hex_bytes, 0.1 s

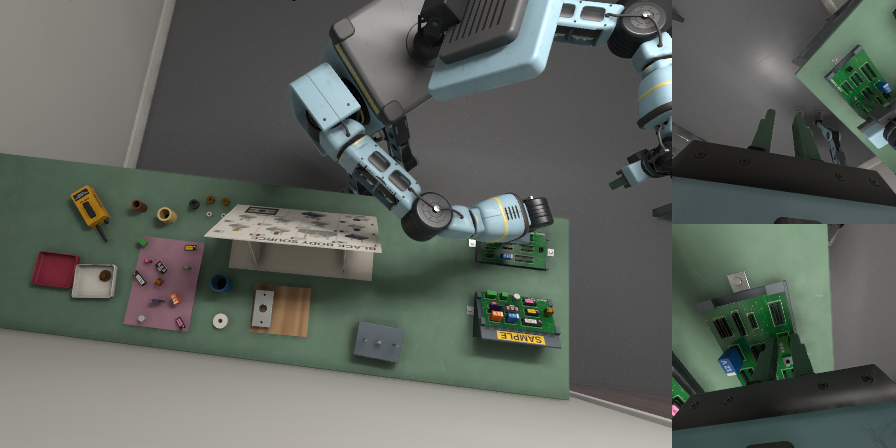R 510 1262 271, 0 100 -1, 12 0 99, 19. L 745 1066 360, 0 100 -1, -93 -1 -38, 25. Base. Camera 1302, 0 97 23, 100 0 0

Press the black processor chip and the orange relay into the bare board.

80B7F37B1800800800D2B80080080080080087BC4C800800800
